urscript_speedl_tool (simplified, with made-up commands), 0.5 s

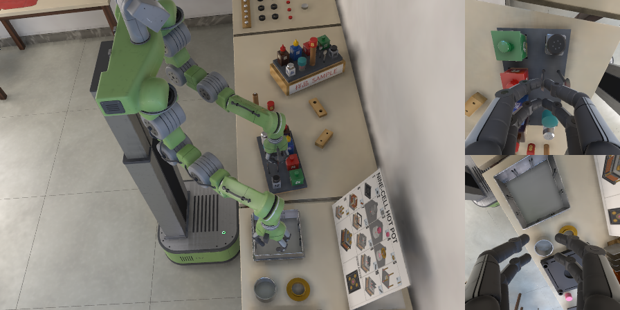R -20 1383 597, 0 100 0, 93 0 -38, 40, tips 19 -28 146, 18 28 147, -18 28 146, -18 -28 146. L 17 1499 1017, 2 100 6, -99 3 -15, 0, tips 18 8 147, 18 -9 147, -18 -6 146, -18 6 145. Base. Camera 1612, -9 82 57, 99 11 0

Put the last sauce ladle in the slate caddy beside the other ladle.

right: speedl(in_tool([0.000, 0.000, 0.000, 0.00, 0.00, 0.00]), a=5)
right: rq_move(174)
right: set_thumb([0.000, 0.000, 0.000])
right: set_index([0.000, 0.000, 0.000])
right: set_middle([0.000, 0.000, 0.000])
right: set_ring([0.000, 0.000, 0.000])
left: speedl(in_tool([0.005, -0.006, 0.022, 0.02, 0.03, 0.00]), a=5)
left: rq_move(255)
left: set_thumb([0.000, 0.000, 0.000])
left: set_index([0.000, 0.000, 0.000])
left: set_middle([0.000, 0.000, 0.000])
left: set_ring([0.000, 0.000, 0.000])
set_base([0.000, 0.000, 0.000])
